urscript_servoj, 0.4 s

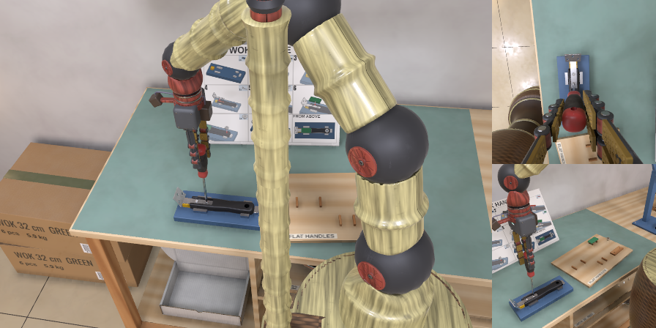R joints -51 13 25 93 0 49 143, 388 435 210, 0 0 -100, 100 -4 0, 31. Torso joints 145. Camera -504 127 1080, 70 15 -70, 15 -99 -6
servoj([-0.8837, 0.2200, 0.4338, 1.6241, -0.0031, 0.8616, 2.4920])
rq_move(195)
set_torso([0.145])

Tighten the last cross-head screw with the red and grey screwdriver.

servoj([-0.8810, 0.2106, 0.4308, 1.6243, 0.0032, 0.8759, 1.9811])
rq_move(255)
